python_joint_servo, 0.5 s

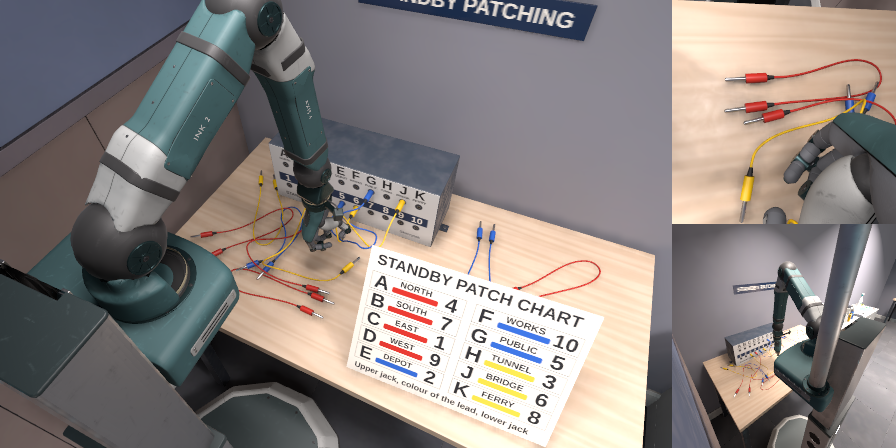R joints 14 49 122 7 -141, 436 -127 131, 39 -49 -78, -46 63 -62, 15, tips 17 26 107, 17 68 108, 7 43 74. Torso joints 792. Base. Camera -150 -433 963, 58 30 -76, 42 -91 -5
arm.servo_j([0.244, 0.857, 2.134, 0.114, -2.455])
arm.gripper.move(0.015)
arm.move_thumb(0.017, 0.026, 0.107)
arm.move_index(0.017, 0.068, 0.108)
arm.move_middle(0.007, 0.043, 0.074)
torso.move(0.792)
base.move(0.000, 0.000, 0.000)

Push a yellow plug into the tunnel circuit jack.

arm.servo_j([0.256, 0.854, 2.169, -0.059, -1.924])
arm.move_thumb(0.018, 0.026, 0.107)
arm.move_middle(0.007, 0.044, 0.073)
